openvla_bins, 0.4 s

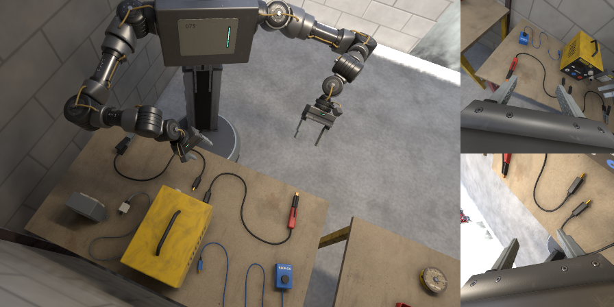R -113 -13 1111, 49 30 82, -75 62 22, 77. L 292 -54 1065, -37 90 24, -92 -34 -18, 78. Base. Camera 1238, 9 -43 -90

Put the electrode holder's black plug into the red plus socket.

119 161 166 103 99 223 155 68 190 151 139 139 135 163 128 128 128
